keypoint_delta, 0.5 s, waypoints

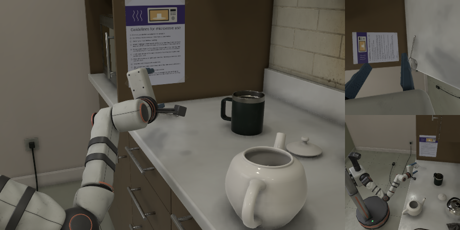R -39 294 982, 26 16 95, 28 93 -24, 88. Camera 386, 0 31 95, 100 1 0

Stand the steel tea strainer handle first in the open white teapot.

R445440584502651491495592388
